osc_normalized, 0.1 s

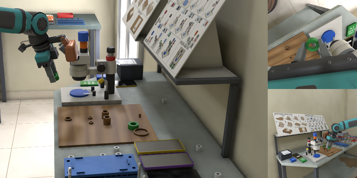R 516 194 130, 31 6 -95, 48 85 21, 36. Camera 51 -1216 637, 47 81 -35, 87 -49 4

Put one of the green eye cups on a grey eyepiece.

[0.026, 0.100, 0.121, -0.065, -0.107, -0.017, 0.50]
